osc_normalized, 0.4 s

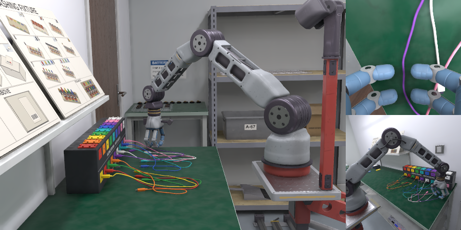R 774 -435 16, 1 0 -100, 31 95 0, 19, tips 19 -18 130, 18 17 130, -18 17 130, -18 -16 130. Base. Camera 656 1373 476, 2 -99 -17, -100 -1 -2

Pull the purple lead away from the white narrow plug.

[-0.001, 0.000, -0.111, 0.000, 0.000, 0.000, 0.97, 0.000, 0.060, -0.027, 0.000, -0.082, -0.034, 0.000, -0.077, -0.034, 0.000, 0.074, -0.032, 0.000, 0.000, 0.000]
